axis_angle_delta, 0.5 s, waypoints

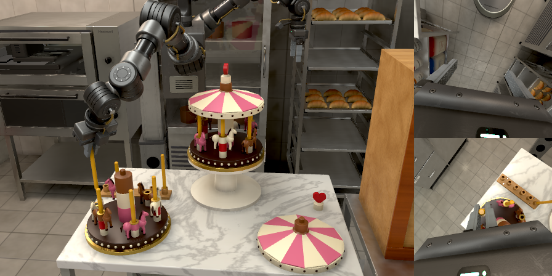R -203 -719 251, -35 36 -86, 72 70 0, 11. L 527 -26 362, 0 0 -100, 0 100 0, 110. Base. Camera 138 -1786 755, 0 92 -40, 100 -1 -2

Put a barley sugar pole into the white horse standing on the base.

right position: -0.2 -1.2 -3.7; rotation: -0.81 0.49 0.33 0.4; gripper: 0.9
left position: 0.0 0.0 0.0
base: 0.0 0.0 0.0
